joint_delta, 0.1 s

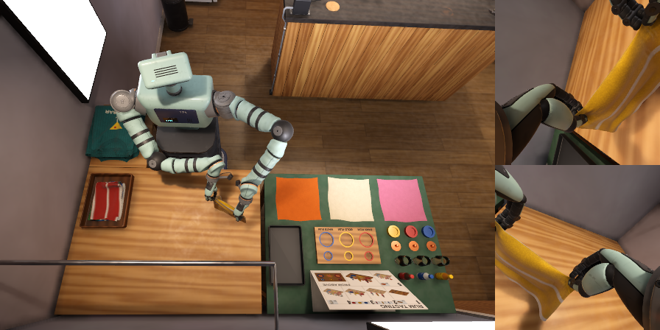R joints 67 -13 -61 75 69 -144 173, 410 176 176, 13 19 -97, 82 -57 0, 0, tips 14 37 102, 18 49 104, 4 49 104. L joints 103 77 -128 110 51 -22 56, 499 313 175, 13 19 -97, -82 57 0, 1, tips 14 -35 103, 18 -48 105, 4 -49 105. Torso joints 315. Base. Camera 758 288 1495, -37 4 -93, -1 100 4

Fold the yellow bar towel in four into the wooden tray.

R530487480473508535503500t500508497i499492497m500497499 L486528513505514496465499t501489496i500510496m500504498 B500500500
